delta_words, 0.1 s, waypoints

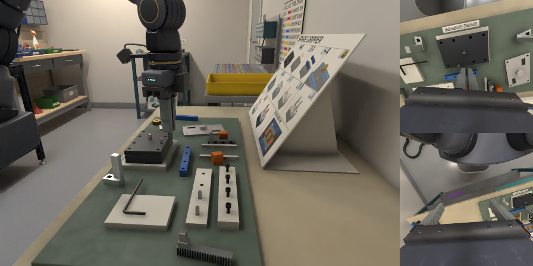R -373 -55 213, 0 100 0, 31 0 95, 110. L -69 181 520, 0 100 0, 34 0 94, 5. Base. Camera 266, 0 36 93, 100 1 0

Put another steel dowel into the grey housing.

R right 0 tipaway 0 L left 13 down 1 away 24 tipaway 0 close 5 B500500500
